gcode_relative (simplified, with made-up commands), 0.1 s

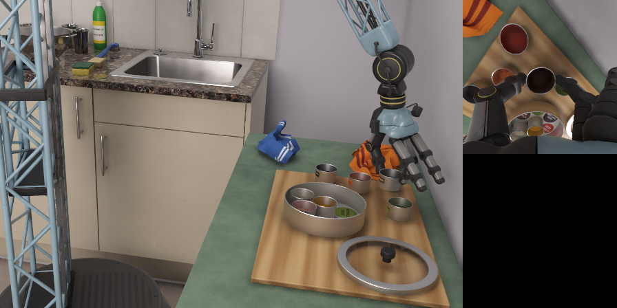R 819 -361 100, 15 0 -99, 34 -94 5, 54, tips 0 -38 176, 30 124 157, 0 39 180, -30 124 157. Camera 148 -1553 642, 19 91 -37, 98 -19 5

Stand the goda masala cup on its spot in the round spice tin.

G91 G1 X-13.1 Y-0.8 Z7.0 A0.1 B0.0 C4.2 S38.9
